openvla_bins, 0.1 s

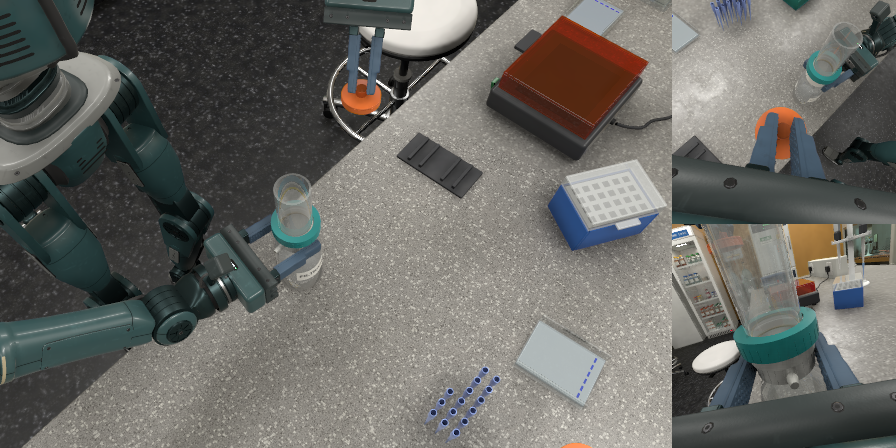R -53 12 823, 79 -51 35, 61 70 -37, 56. L 35 -187 777, -8 94 33, -99 -10 5, 14. Base. Camera 1743, 2 -50 -87

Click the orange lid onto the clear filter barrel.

128 128 128 128 128 128 108 118 136 115 129 131 133 0 128 128 128
